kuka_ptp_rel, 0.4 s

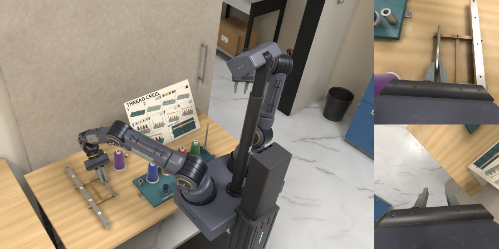R joints -10 9 -36 96 -14 68 19, 388 -410 281, 0 0 -100, 64 77 0, 43. L joints 23 67 1 53 -30 91 -9, 459 408 21, -61 1 -79, 2 100 0, 10. Torso joints 573. Base. Camera -703 925 1436, 57 -51 -64, -62 -78 7

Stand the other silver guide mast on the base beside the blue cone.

R: PTP_REL {A1 0.02, A2 -0.04, A3 -0.01, A4 0.05, A5 0.00, A6 -0.04, A7 -0.03}
L: PTP_REL {A1 -0.39, A2 -1.70, A3 0.03, A4 0.99, A5 0.20, A6 0.78, A7 -0.03}
L: GRIP(0.0)
